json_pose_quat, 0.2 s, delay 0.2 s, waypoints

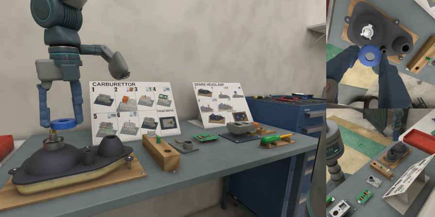R 457 480 176, 2 -7 -100, 30 -95 7, 53. Base. Camera -5 393 285, 93 -31 -18, -31 -95 2
{"arm": {"position": [0.457, 0.480, 0.176], "rotation": [0.037, 0.988, 0.152, 0.005], "gripper": 0.053}, "base": [0.000, 0.000, 0.000]}

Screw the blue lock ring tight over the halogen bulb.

{"arm": {"position": [0.456, 0.502, 0.172], "rotation": [0.034, 0.986, 0.165, 0.005], "gripper": 0.042}}
